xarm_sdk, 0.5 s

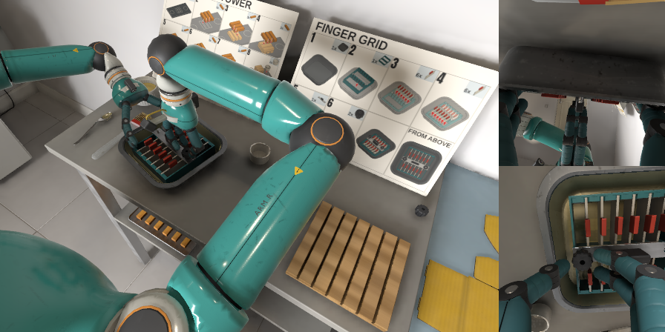R 477 -71 77, 1 1 -100, 46 89 1, 27, tips 0 -22 145, 12 21 147, -12 21 147. L 536 42 49, -41 -78 -48, 90 -43 -6, 126, tips 0 73 146, 12 -73 147, -12 -73 146. Camera 68 -328 594, 61 15 -78, 29 -96 4
right.set_servo_cartesian([477.2, -71.0, 77.4, 179.3, 0.1, 152.5])
right.set_gripper_position(180)
right.move_thumb(0.0, -22.4, 145.2)
right.move_index(11.5, 21.3, 146.6)
right.move_middle(-11.5, 21.3, 146.8)
left.set_servo_cartesian([536.3, 41.8, 49.2, -173.0, 60.8, 70.5])
left.set_gripper_position(850)
left.move_thumb(0.0, 73.5, 146.0)
left.move_index(11.5, -73.1, 146.7)
left.move_middle(-11.5, -72.6, 146.3)

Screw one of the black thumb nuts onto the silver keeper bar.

right.set_servo_cartesian([478.8, -71.0, 76.6, 179.7, 0.5, 219.4])
right.set_gripper_position(182)
right.move_thumb(0.0, -22.7, 145.3)
right.move_index(11.5, 21.6, 146.7)
right.move_middle(-11.5, 20.8, 146.9)
left.set_servo_cartesian([536.1, 42.0, 44.2, -173.5, 60.7, 69.9])
left.set_gripper_position(844)
left.move_thumb(0.0, 72.0, 146.2)
left.move_index(11.5, -68.1, 148.2)
left.move_middle(-11.5, -72.7, 146.3)
